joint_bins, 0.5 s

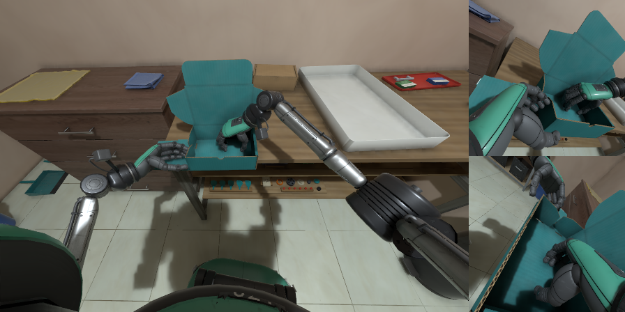R joints 61 8 -53 74 70 -75 -46, 517 91 837, 4 1 -100, -5 100 1, 46, tips 15 14 124, 21 75 125, 4 76 125, -12 77 121, -27 79 109. L joints -18 13 25 127 79 -55 20, 418 231 880, 28 -89 -36, -95 -30 0, 54, tips 15 -12 124, 21 -81 125, 4 -81 125, -13 -82 122, -27 -84 109. Torso joints 222. Base. Head 9 43. Camera 141 13 1267, 62 12 -78, 16 -99 -2

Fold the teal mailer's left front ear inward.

128 128 128 128 128 128 128 82 128 128 128 128 128 128 128 128 128 128 128 128 128 128 128 133 133 111 129 129 121 126 147 128 128 128 129 128 128 128 128 128 128 128 128 128 128 128 128 128 128 128 128 128
